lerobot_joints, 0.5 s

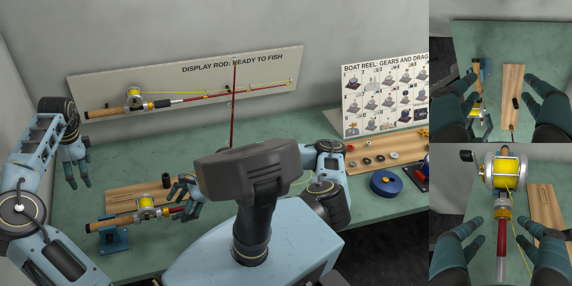R joints 55 54 -69 129 72 -52 84, 403 -18 113, 20 67 -72, 96 -27 3, 54, tips 18 -35 131, 19 35 131, -19 36 131, -19 -35 131. L joints 121 27 -118 68 -61 89 16, 566 189 250, 0 1 -100, 95 -30 0, 75, tips 18 46 131, 19 -45 131, -19 -46 131, -19 46 131. Torso joints 716. Base. Camera -177 228 995, 60 -39 -70, -54 -84 0
{"right_j1.pos": 55.2, "right_j2.pos": 53.5, "right_j3.pos": -68.6, "right_j4.pos": 128.9, "right_j5.pos": 71.8, "right_j6.pos": -52.4, "right_j7.pos": 84.4, "right_grip.pos": 49, "right_thumb_x.pos": 18.1, "right_thumb_y.pos": -35.2, "right_thumb_z.pos": 131.2, "right_index_x.pos": 18.6, "right_index_y.pos": 35.2, "right_index_z.pos": 131.1, "right_middle_x.pos": -18.6, "right_middle_y.pos": 35.5, "right_middle_z.pos": 130.9, "right_ring_x.pos": -18.6, "right_ring_y.pos": -35.4, "right_ring_z.pos": 131.0, "left_j1.pos": 120.7, "left_j2.pos": 26.8, "left_j3.pos": -118.1, "left_j4.pos": 67.9, "left_j5.pos": -60.6, "left_j6.pos": 89.2, "left_j7.pos": 16.3, "left_grip.pos": 67, "left_thumb_x.pos": 18.4, "left_thumb_y.pos": 45.6, "left_thumb_z.pos": 130.9, "left_index_x.pos": 18.6, "left_index_y.pos": -45.3, "left_index_z.pos": 131.3, "left_middle_x.pos": -18.6, "left_middle_y.pos": -45.7, "left_middle_z.pos": 131.3, "left_ring_x.pos": -18.6, "left_ring_y.pos": 45.6, "left_ring_z.pos": 131.2, "t1.pos": 715.8, "forward.pos": 0.0, "left.pos": 0.0, "turn_left.pos": 0.0}

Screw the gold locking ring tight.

{"right_j1.pos": 68.3, "right_j2.pos": 49.1, "right_j3.pos": -67.6, "right_j4.pos": 129.4, "right_j5.pos": 86.9, "right_j6.pos": -73.2, "right_j7.pos": 52.1, "right_grip.pos": 49, "right_thumb_x.pos": 18.2, "right_thumb_y.pos": -35.1, "right_thumb_z.pos": 131.2, "right_index_x.pos": 18.6, "right_index_y.pos": 36.1, "right_index_z.pos": 131.0, "right_middle_x.pos": -18.6, "right_middle_y.pos": 35.7, "right_middle_z.pos": 131.5, "right_ring_x.pos": -18.6, "right_ring_y.pos": -35.8, "right_ring_z.pos": 131.0, "left_j1.pos": 120.7, "left_j2.pos": 26.8, "left_j3.pos": -118.1, "left_j4.pos": 67.9, "left_j5.pos": -60.6, "left_j6.pos": 89.2, "left_j7.pos": 16.3, "left_grip.pos": 67, "left_thumb_x.pos": 18.4, "left_thumb_y.pos": 45.4, "left_thumb_z.pos": 131.0, "left_index_x.pos": 18.6, "left_index_y.pos": -46.0, "left_index_z.pos": 131.3, "left_middle_x.pos": -18.6, "left_middle_y.pos": -46.7, "left_middle_z.pos": 131.2, "left_ring_x.pos": -18.6, "left_ring_y.pos": 45.9, "left_ring_z.pos": 131.2, "t1.pos": 715.8, "forward.pos": 0.1, "left.pos": 0.0, "turn_left.pos": 0.0}
